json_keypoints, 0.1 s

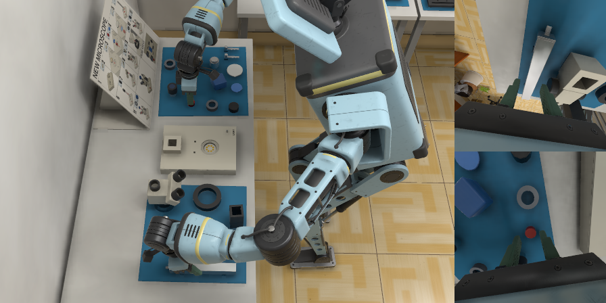R 497 -147 47, 0 0 -100, 0 100 0, 38. L 450 465 67, -42 1 -91, -1 -100 0, 42. Base. Camera 370 1084 1585, 0 -55 -84, -100 -1 1
{"right": {"points": [496.0, -147.6, 167.0, 496.5, -176.5, 47.0, 496.6, -118.2, 47.1]}, "left": {"points": [499.9, 464.1, 175.5, 449.1, 434.4, 66.4, 450.0, 496.0, 66.7]}, "base": [0.0, 0.0, 0.000]}

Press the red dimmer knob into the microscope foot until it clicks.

{"right": {"points": [496.0, -147.6, 148.0, 496.5, -176.5, 28.0, 496.6, -118.2, 28.1]}, "left": {"points": [499.9, 464.2, 175.6, 449.2, 434.5, 66.5, 450.1, 496.1, 66.7]}, "base": [-0.1, 0.1, 0.000]}
